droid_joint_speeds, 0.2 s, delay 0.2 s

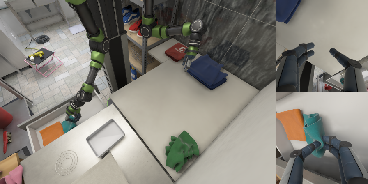R joints 59 -19 81 -83 -29 -81, 174 -539 841, -2 -38 -93, 4 92 -38, 1, tips 0 -11 144, 12 7 145, -12 7 146. L joints 16 -6 120 40 -95 125, 441 245 1095, 0 -7 -100, 65 -76 5, 40, tips 0 29 145, 12 -28 147, -12 -28 147. Torso joints 841. Base. Camera 757 -376 1710, -46 33 -82, 61 80 -2

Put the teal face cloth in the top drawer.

[-0.27, 0.00, -0.26, -0.32, -0.29, 0.52, 1.00, 0.000, 0.000, 0.000, 0.000, 0.000, 0.000, 0.000, 0.000, 0.000, 0.00, 0.00, 0.00, 0.00, 0.00, 0.00, 0.68, 0.000, 0.000, 0.000, 0.000, 0.000, 0.000, 0.000, 0.000, 0.000, 0.000, 0.000, 0.000, 0.00]
